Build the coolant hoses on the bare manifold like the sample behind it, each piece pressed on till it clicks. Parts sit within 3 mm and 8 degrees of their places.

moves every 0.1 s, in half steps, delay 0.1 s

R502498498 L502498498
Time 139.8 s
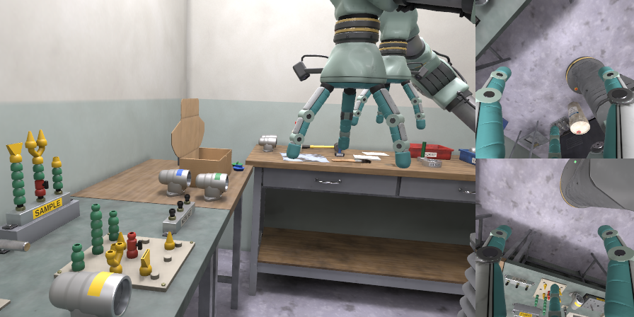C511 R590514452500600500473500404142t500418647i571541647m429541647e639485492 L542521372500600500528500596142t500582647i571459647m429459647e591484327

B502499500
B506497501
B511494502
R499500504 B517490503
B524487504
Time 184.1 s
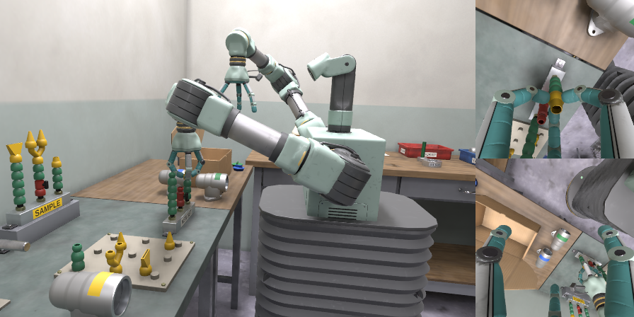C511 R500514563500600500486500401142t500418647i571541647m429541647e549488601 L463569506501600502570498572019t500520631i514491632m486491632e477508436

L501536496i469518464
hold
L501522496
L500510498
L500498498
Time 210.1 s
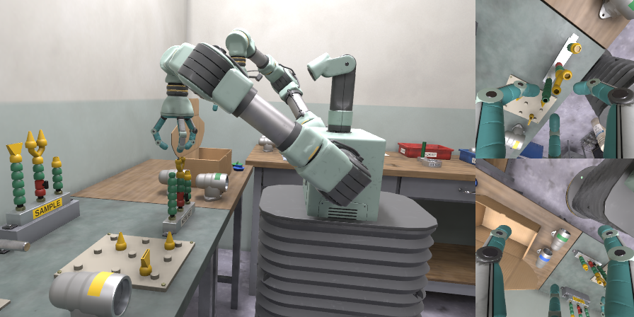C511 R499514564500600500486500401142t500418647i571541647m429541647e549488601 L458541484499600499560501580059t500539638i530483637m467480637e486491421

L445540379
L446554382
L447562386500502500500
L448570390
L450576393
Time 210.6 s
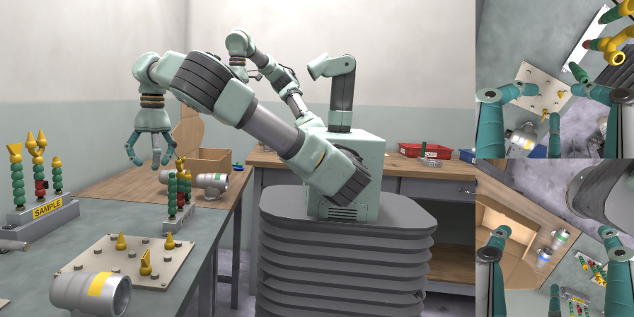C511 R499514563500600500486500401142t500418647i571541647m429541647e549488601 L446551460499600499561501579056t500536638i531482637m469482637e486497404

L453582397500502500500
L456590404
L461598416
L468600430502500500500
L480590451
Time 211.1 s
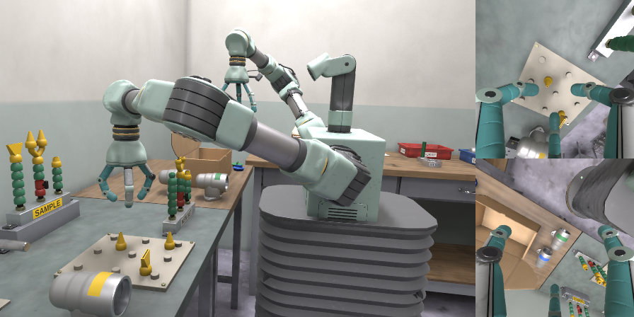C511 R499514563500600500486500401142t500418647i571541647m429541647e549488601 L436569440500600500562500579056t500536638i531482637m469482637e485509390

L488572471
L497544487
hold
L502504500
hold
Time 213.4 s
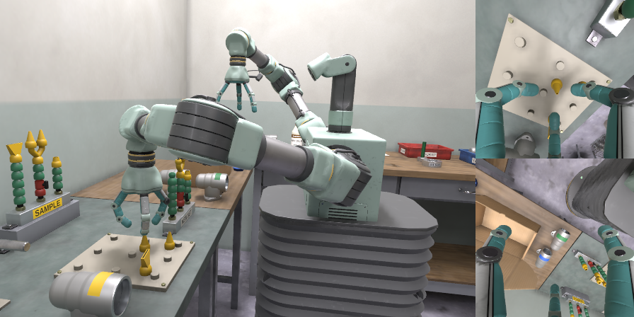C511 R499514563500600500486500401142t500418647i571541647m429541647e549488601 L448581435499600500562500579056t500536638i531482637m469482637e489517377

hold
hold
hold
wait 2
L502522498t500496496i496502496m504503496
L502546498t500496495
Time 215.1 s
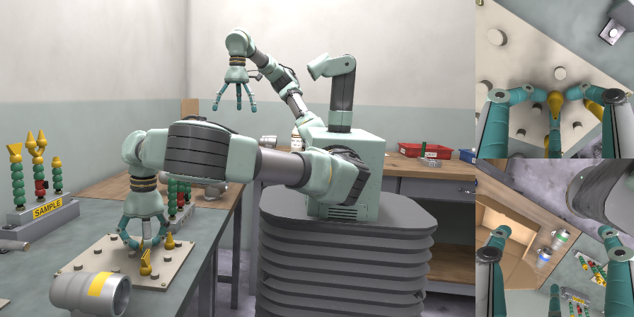C511 R499514563500600500486500401142t500418647i571541647m429541647e549488601 L448594435500600500562500579030t500526633i519489633m481489633e487524376

Lt500496500m504502500
L502494498t500496500i495502500m504502500
L502478498t500496500i499500500m501500500
L502454500t500498498i495503497m504503497
L503418505t500495496i490506493m509506493
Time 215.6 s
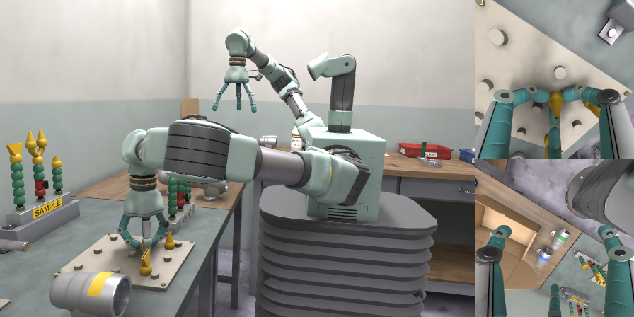C511 R499514563500600500486500401142t500418647i571541647m429541647e549488601 L449593435500600500562500579022t500521633i515491634m484490633e487524376

L503388513500496500500t500492494i487508489m513508490
L508372528500492500500i488507491
L512368546500486500500m512506492
L518374565498484500500
L521382580498482500500
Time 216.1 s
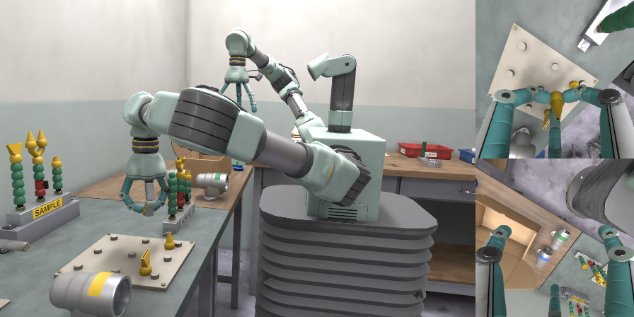C511 R499514563500600500486500401142t500418647i571541647m429541647e549488601 L449570440500600501558500582019t500520632i514493632m485492632e489513380

L522392595500482500500
L526404606500482500500
L526414614500482500500
L529426621500482500500
L530436625500482500500
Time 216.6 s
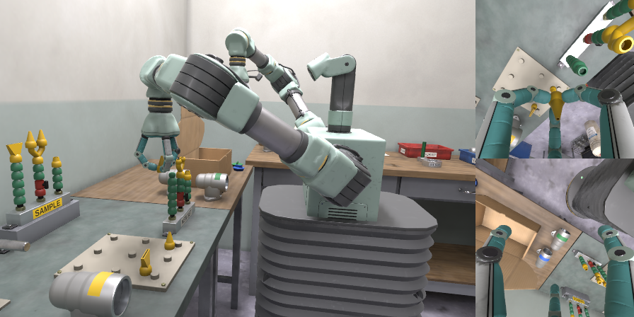C511 R499514563500600500486500401142t500418647i571541647m429541647e549488601 L454548463500600500546500589019t500520632i514493632m485492632e487497401

L531448630502482500500
L533462630500484500500
L530478625502486500500
L525500600
L517516569
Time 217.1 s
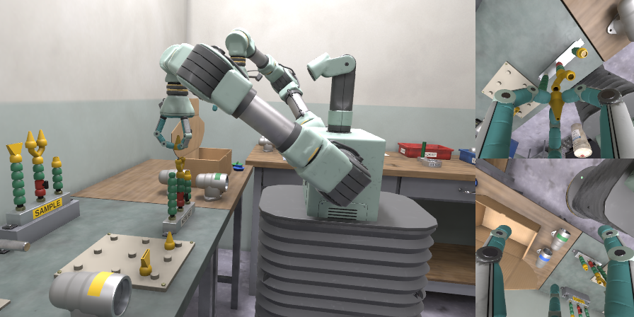C511 R499514563500600500486500401142t500418647i571541647m429541647e549488601 L460541487500600500536500593019t500520632i514493632m485492632e486492420

L511520535
hold
hold
L503498497
hold
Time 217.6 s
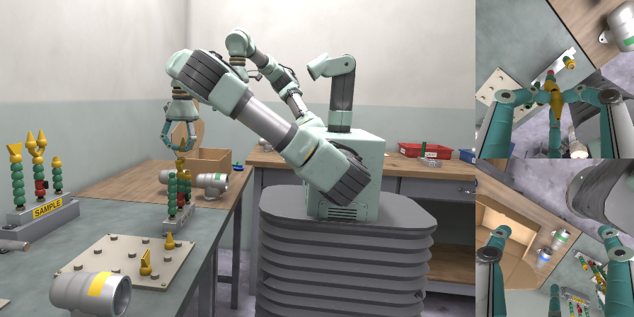C511 R499514563500600500486500401142t500418647i571541647m429541647e549488601 L461544494500600500535500594019t500520632i514493632m485492632e484493428

hold
hold
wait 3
L503498497
L501498494
hold
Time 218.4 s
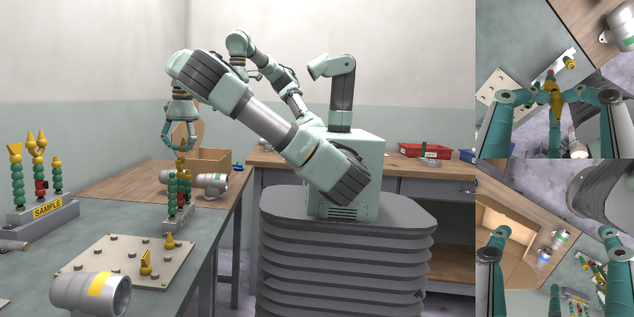C511 R499514563500600500486500401142t500418647i571541647m429541647e549488601 L461544494500600500535500594019t500520632i514493632m485492632e484493428

hold
hold
hold
L501508496t500490494i485508489m515508489
L501518496502498498500t500482488i475513477m525513478
L499526496t500475481i470517465m531517466
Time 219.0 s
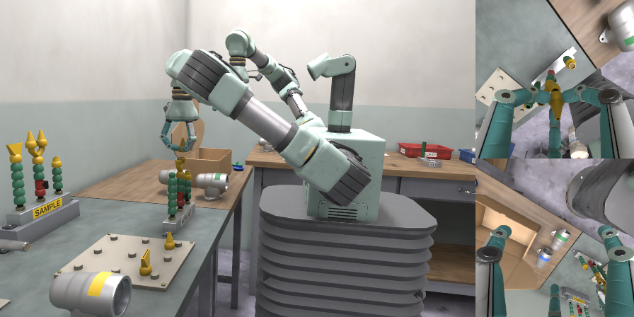C511 R499514563500600500486500401142t500418647i571541647m429541647e549488601 L461545493500600500535500594019t500520632i514493632m485492632e484494427

L498528498t500475480i469517464m531517465
L500528498
L502528498m531518465
L504528499
L503528497
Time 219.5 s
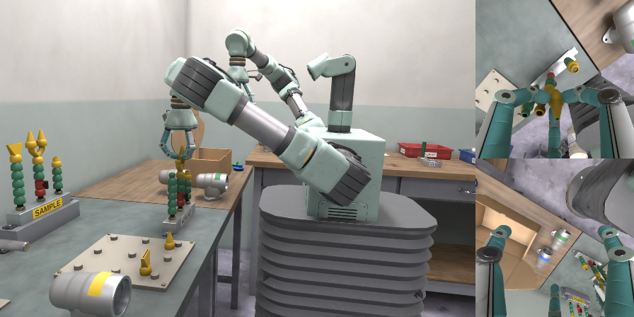C511 R499514563500600500486500401142t500418647i571541647m429541647e549488601 L460551493501600501534499594019t500519632i514492632m485491632e482497426

L503528497
L501534496
L499536496
hold
L499522494
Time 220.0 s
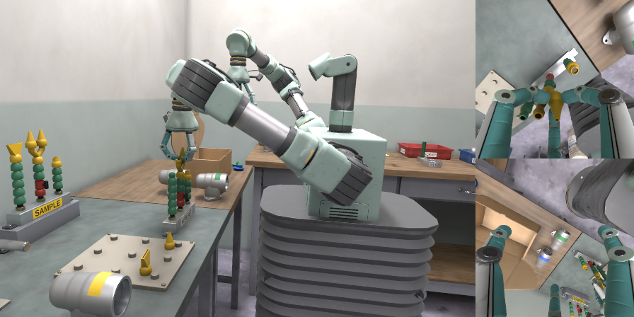C511 R500514563500600500486500401142t500418647i571541647m429541647e548488601 L461552494499600502534498594020t500519631i514492631m485491631e481499425

L499510494
L501500496
L501490496
L503488497
hold
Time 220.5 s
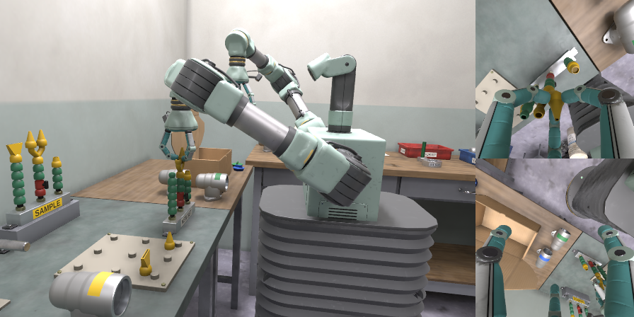C511 R499514563500600500486500401142t500418647i571541647m429541647e548488601 L461551493501600501534498594019t500519631i514492632m485491632e481498426

L503490497
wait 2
L503494497t500486491i481511484m519511484
Lt500500499i499500500m501500500
L502476498t500502500i501499500m499499500
L501454494t500503500i502498500m498498500
L503430478500498500500t500504500i503498500m497498500
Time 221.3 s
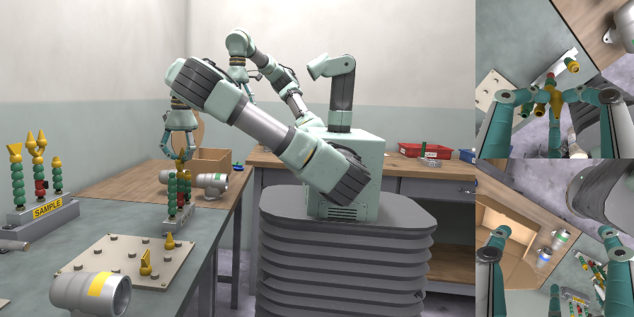C511 R499514563500600500486500401142t500418647i571541647m429541647e549488601 L461550493500600501534499594021t500521632i515492633m485491633e482497425

L504420454500494500500t500509500i510494500m491495500
L506430415500486500500t500512504i516491505m485492505
L507454383500480500500t500511505i513492504
L506490362500476500500
L507518358498476500500t500503502
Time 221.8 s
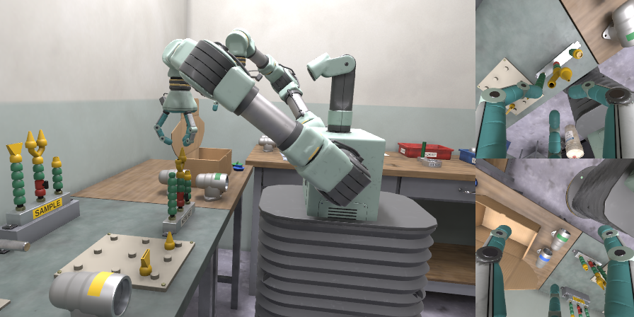C511 R499514563500600500486500401142t500418647i571541647m429541647e549488601 L461537483500600501529499596049t500533635i528484636m472484636e488490417

L506544362498474500500
L506562370498474500500
L506578380498474500500
L508592391498474500500
L506606407498476500500
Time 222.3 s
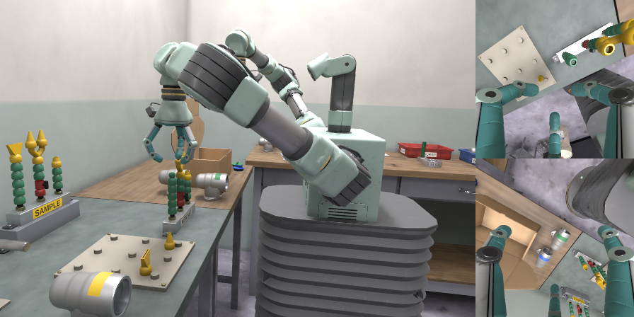C511 R499514563500600500486500401142t500418647i571541647m429541647e549488601 L462546455500600501511499599056t500536637i531482637m469482638e492496391

L507618422500476500500
L504626444500480500500
L504626462500486500500
L502608480
L504584491
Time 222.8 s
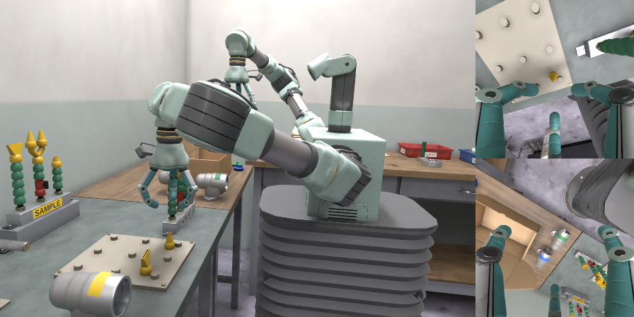C511 R499514563500600500486500401142t500418647i571541647m429541647e549488601 L463570440500600500495500600056t500536637i531482637m469482638e492512376

L502550498
hold
L502504500
hold
L502498498500498500500
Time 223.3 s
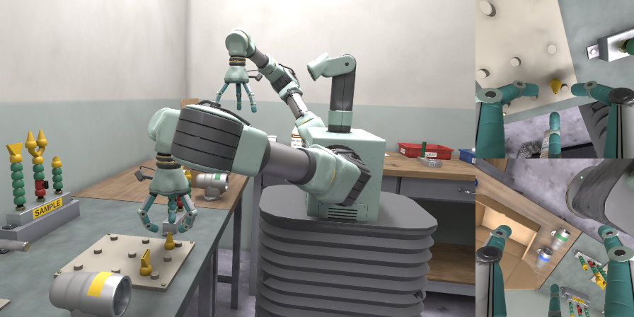C511 R499514563500600500486500401142t500418647i571541647m429541647e549488601 L463581439500600500494500600056t500536637i531482637m469482638e491518374

hold
hold
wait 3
L502496502
hold
hold
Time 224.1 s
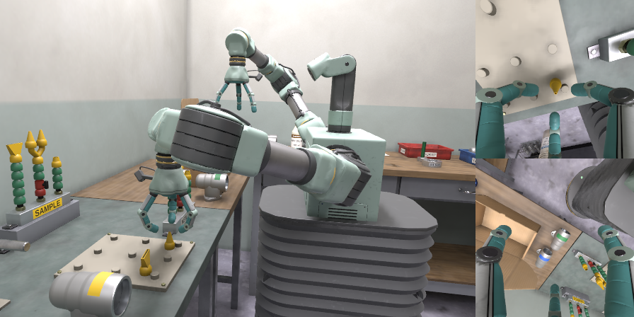C511 R499514563500600500486500401142t500418647i571541647m429541647e549488601 L463581439500600500493500600056t500536637i531482637m469482638e491518374

hold
hold
L504522501t500494496i496503496m504502495
L504546501
L504564501m503502496
L502562500i497502499m503502499
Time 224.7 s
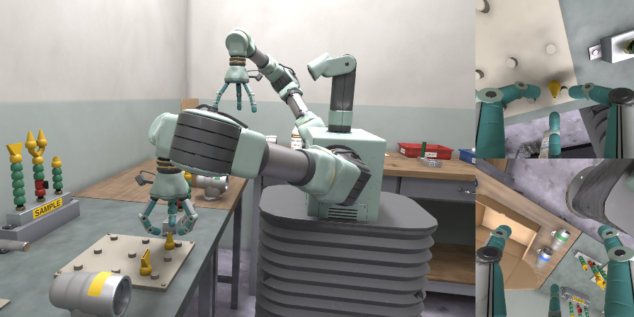C511 R499514563500600500486500401142t500418647i571541647m429541647e549488601 L463586439500600500493500600047t500531634i527484634m473484633e490520374

L502546500i497501499m505503499
L502530500i495503500m505503500
L502514498t500498500i495503500m505503500
Li495503500m504503500
L502500498t500497500i495503500m504503500
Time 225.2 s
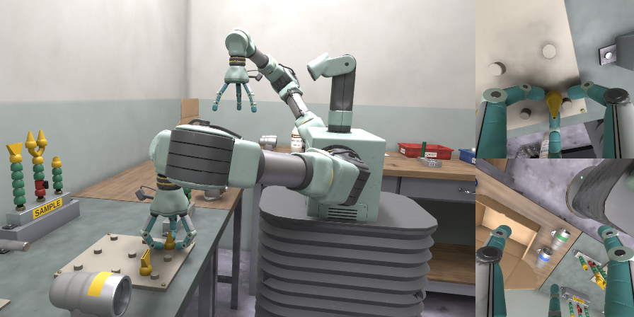C511 R499514563500600500486500401142t500418647i571541647m429541647e549488601 L463594439500600500493500600037t500529633i522488633m479487633e488525374

Lt500494500i495503500m505503500
Li495503500m505502500
Lt500495500i495503500m505502500
Lt500496500i495503500m505503500
L502494500t500495500i499500500m501500500
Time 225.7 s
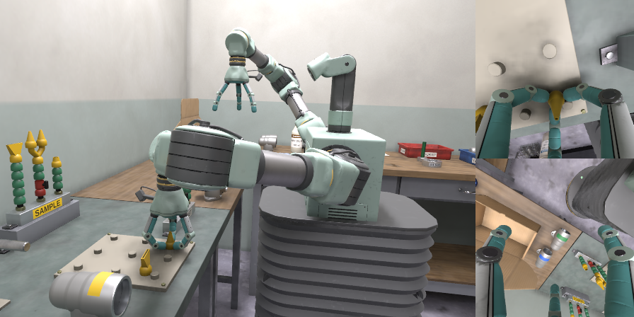C511 R499514563500600500486500401142t500418647i571541647m429541647e549488601 L463594439500600500493500600023t500523633i516491633m485491633e488526374

L502478500t500500499i498501498m501501499
L502456502500498500500t500497497i493504495m506503495
L500422508500490500500t500494495i488507492m512507492
L500394518500478500500t500491494i486508490m514508490
L501376533500466500500t500491495i487507491m513507492
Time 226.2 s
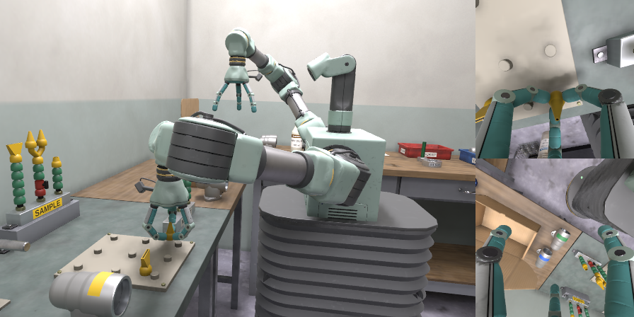C511 R499514563500600500486500401142t500418647i571541647m429541647e549488601 L463587440500600500491500600020t500521632i514492632m486492632e489523374

L500370547500460500500
L499372561500456500500t500494498i492505495m509504495
L498378573498454500500t500494497m509504494e489422577
L498388585498454500500
L497396596500454500500
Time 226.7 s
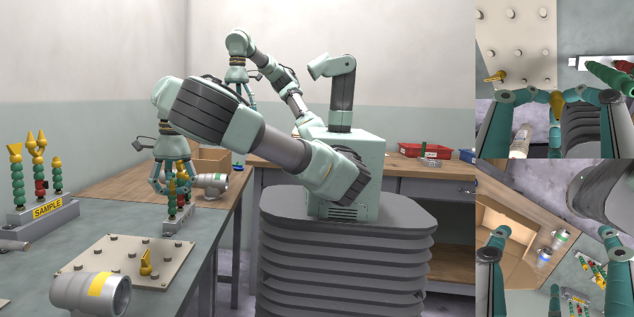C511 R499514563500600500486500401142t500418647i571541647m429541647e549488601 L462561451500600500462500593020t500521632i514492632m486492632e488509384

L497406606500454500500
L496416612500454500500
L495432618500458502500
L495452616500464502500
L498482594502476502500
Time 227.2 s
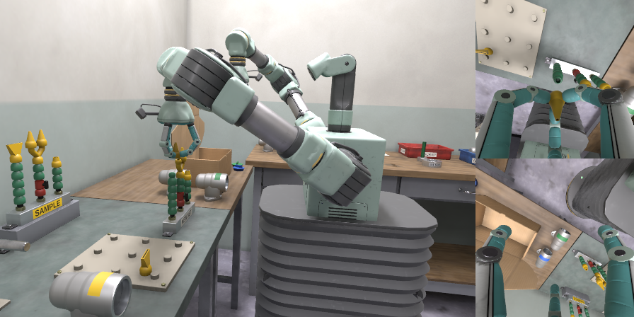C511 R499514563500600500486500401142t500418647i571541647m429541647e549488601 L460544473500600499435501576020t500521632i514492632m486492632e486496406

L498506565502486500500
L499516533
hold
L502502500
hold
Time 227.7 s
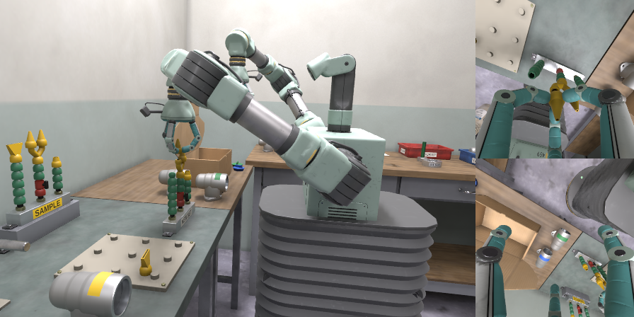C511 R499514563500600500486500401142t500418647i571541647m429541647e549488601 L460544485500600500429500570020t500521632i514492632m486492632e484495419

hold
hold
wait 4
L501498496
L501498494
hold
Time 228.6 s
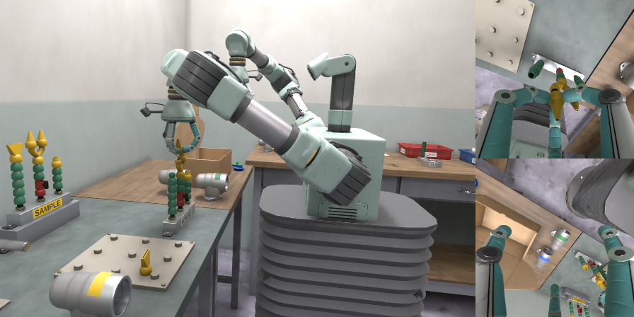C511 R499514563500600500486500401142t500418647i571541647m429541647e549488601 L460544485500600500429500570020t500521632i514492632m486492632e484495419

hold
hold
hold
L505508495t500489493i486509489m516507488
L506518493500500498500t500483488i478514480m523512479
L506526493t500481487i476515477m525513476
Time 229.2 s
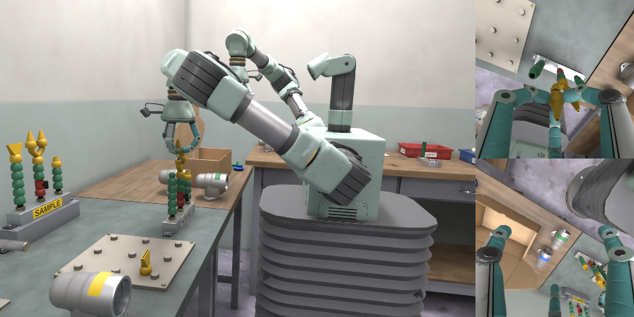C511 R499514563500600500486500401142t500418647i571541647m429541647e549488601 L460545484500600500429500570020t500521632i514492632m486492632e484495418

L503528495
L503528497m526513476
L502528498
L502528498
L503528497
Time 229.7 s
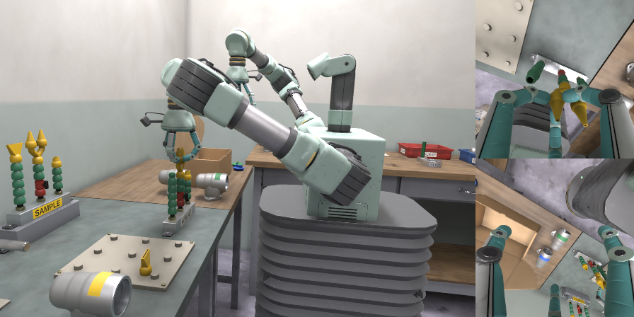C511 R499514563500600500486500401142t500418647i571541647m429541647e549488601 L460551484501600500429501570019t500521632i513492632m485493632e482499417

L503528497
L501532496t500479485i474517474m529513473
L500534498t500476482i471517469m530516469
Lt500474480i469518465m532517465
L500520498m532517466
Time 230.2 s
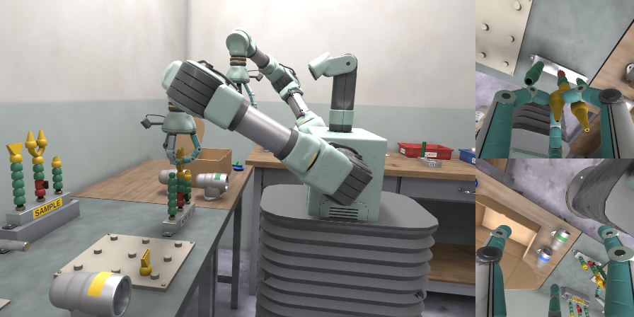C511 R500514563500600500486500401142t500418647i571541647m429541647e548488601 L460552484500600501429499570020t500521631i513491631m485493631e481500416

L501508496
L501498496
L503488497
L503488497
L503488497
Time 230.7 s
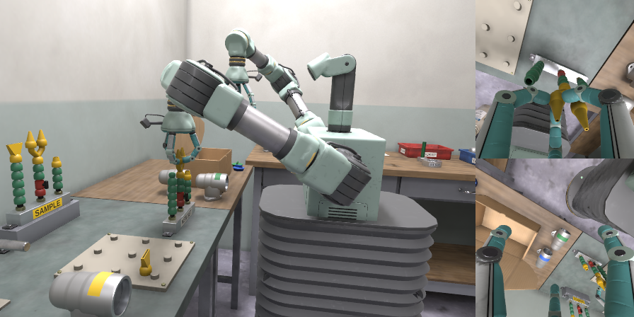C511 R499515563500600500486500401142t500418647i571541647m429541647e548488601 L460552484501600500429501570019t500520632i513491632m485493632e481500417

Lt500475478i470519463m532517463
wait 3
L503494497t500485490i481512484m520511484
Lt500501500i499500500m501500500
L503478495t500502500i501499500m499500500
L503464488t500503500i502499500m498499500
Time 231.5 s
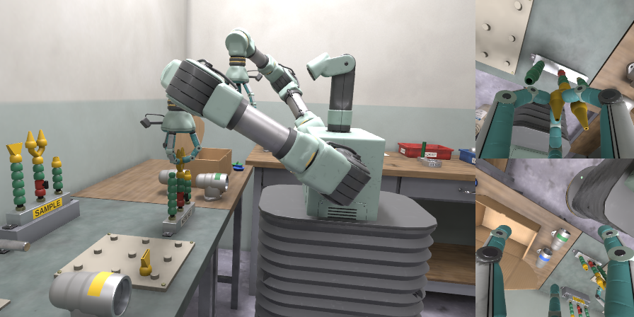C511 R499514563500600500486500401142t500418647i571541647m429541647e549488601 L460551484501600500429501570019t500521632i513492633m485493633e481499417

L499466457t500503499i503498499m497498499
L498484418t500506500i509495500m493495500
L495506382t500511502i515492503m487491503
L493518363t500510504i515493505m487491505
L495528357i510495504
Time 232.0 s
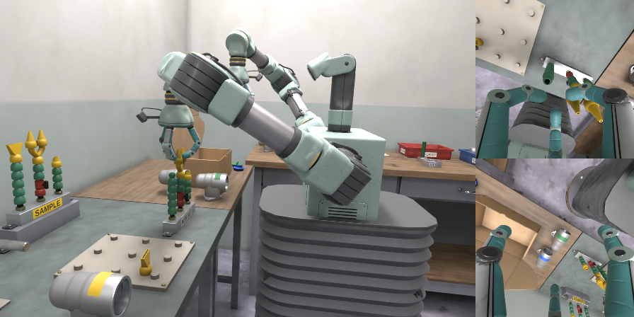C511 R499514563500600500486500401142t500418647i571541647m429541647e549488601 L460547474501600500429500570036t500529633i521487633m478488633e484497408

L494534359m496497502
L496538362
L495542364
L495548364
L495552366t500501501
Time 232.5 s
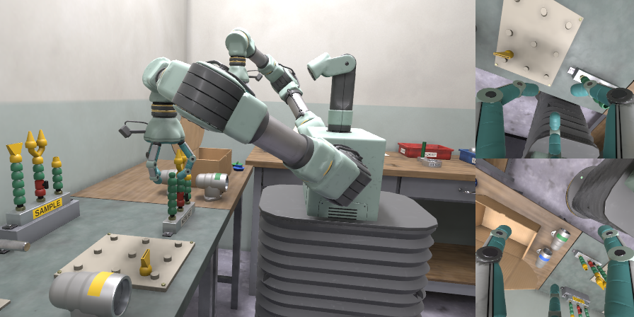C511 R499514563500600500486500401142t500418647i571541647m429541647e549488601 L458555445501600501429500570055t500535636i531482637m469482637e491504383

L494560370498500502500
L495566376
L496578389
L497586403
L499582432
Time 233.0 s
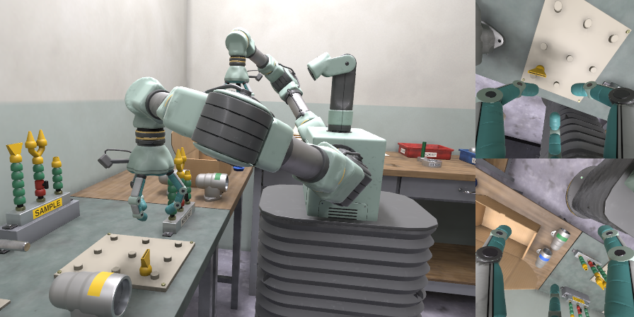C511 R499514563500600500486500401142t500418647i571541647m429541647e549488601 L457568418500600500429500570056t500536637i531482637m469482637e501514364

L501568459
L502544482
hold
hold
hold
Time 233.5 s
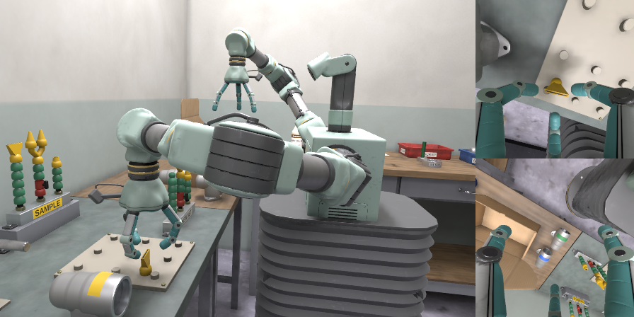C511 R499514563500600500486500401142t500418647i571541647m429541647e549488601 L456581409500600500429501570056t500536637i531482637m469482637e505523358

hold
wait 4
L501496504
hold
hold
hold
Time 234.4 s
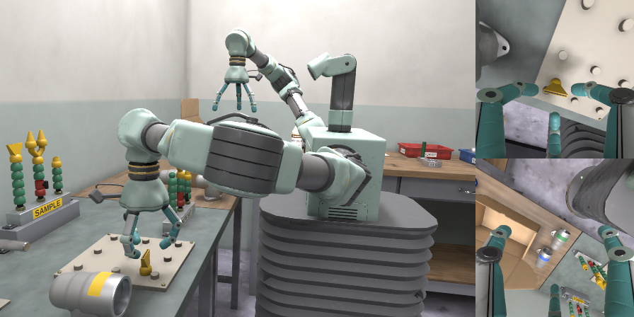C511 R499514563500600500486500401142t500418647i571541647m429541647e549488601 L456581409500600500429500570056t500536637i531482637m469482637e505522358

hold
L503522503500502500500t500495496i496503495m504502495
L503548503500504500500t500494495
L503566503i496502496m504502496
L503566503i497502499m504502499
L504550501i496502500m504502500
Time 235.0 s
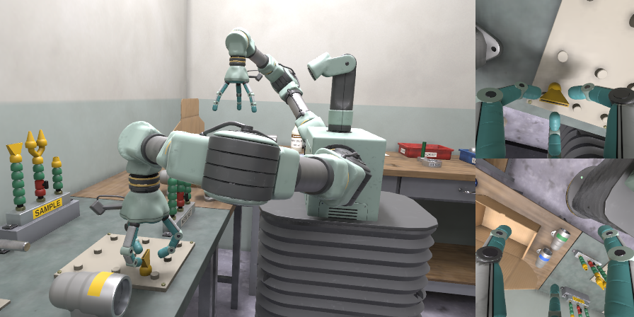C511 R499514563500600500486500401142t500418647i571541647m429541647e549488601 L456588410500600499430501571045t500531633i527485633m473485632e504525358

L504532501t500499500i496502500m504502500
L502514500t500498500i496502500m504503500
L502504500t500498500i496502500m504503500
Lt500495500i496503500m504503500
L502500500t500494500i496503500m504502500
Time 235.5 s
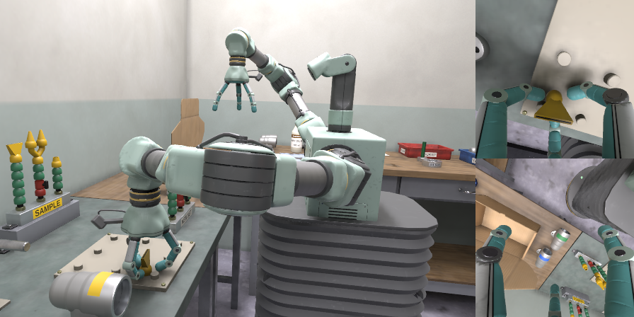C511 R499514563500600500486500401142t500418647i571541647m429541647e549488601 L457594410500600500430501571035t500529633i521488633m479488633e503529358

L502498500i496503500m504502500
Lt500496500i496502500m504502500
Lt500496500i495502500m504502500
L502494500t500496500i495502500m504502500
L503480507t500496500i499500500m501500500
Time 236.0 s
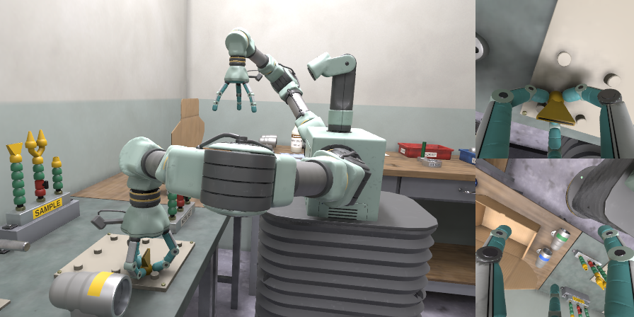C511 R499514563500600500486500401142t500418647i571541647m429541647e549488601 L456594410500600500430500571023t500521633i516491633m484491633e503529358

L502462519t500498498i496503497m505503497
L502438546500502502500t500495496i491506493m510506493
L502422572500504500500t500492494i487508490m513508490
L506410595500506500500e456440562
L505406606500508500500i488506492
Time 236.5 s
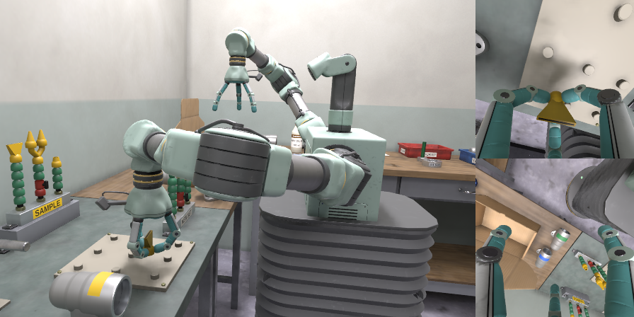C511 R499514563500600500486500401142t500418647i571541647m429541647e549488601 L456585418500600500431500572020t500520632i515492632m486492632e501525361

L506408610500508500500m511506492
L506410612500510500500
L506412614500510500500
L505412616502510500500
L507416618502508500500
